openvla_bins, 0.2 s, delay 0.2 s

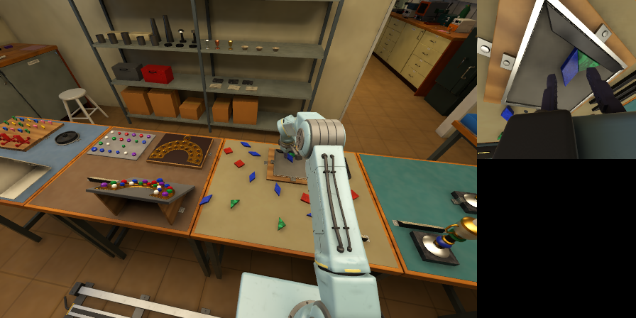R 242 -18 938, 16 62 77, 80 -54 27, 43. Base. Camera 703, 0 -71 -71

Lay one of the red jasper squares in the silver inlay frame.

91 130 125 124 123 131 162 128 128 128
